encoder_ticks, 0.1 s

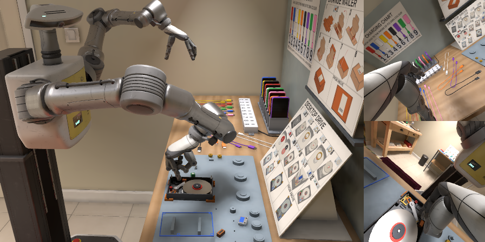R joints 98 45 -116 87 -45 84 34, 495 -145 52, 0 0 -100, -99 -13 0, 0, tips 23 48 87, 19 51 134, 6 47 80, -11 44 71. L joints 61 120 -36 137 100 -65 47, 451 419 335, 0 0 -100, -100 0 0, 104, tips 9 10 133, 25 -112 135, 6 -113 135, -11 -113 131. Torso joints 644. Base. Camera 605 -1133 662, -9 92 -38, 100 9 -2
3161,2556,730,3040,1534,3001,2433,0,23,48,87,19,51,134,6,47,80,-11,44,71,2744,3408,1638,3607,3184,1312,2587,104,9,10,133,25,-112,135,6,-113,135,-11,-113,131,644,0,0,2048

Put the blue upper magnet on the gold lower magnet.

3176,2566,737,3046,1542,3018,2437,0,23,48,87,18,52,135,6,47,80,-11,44,71,2744,3408,1638,3607,3183,1312,2587,104,9,10,133,25,-112,135,6,-113,135,-11,-113,131,644,0,0,2048
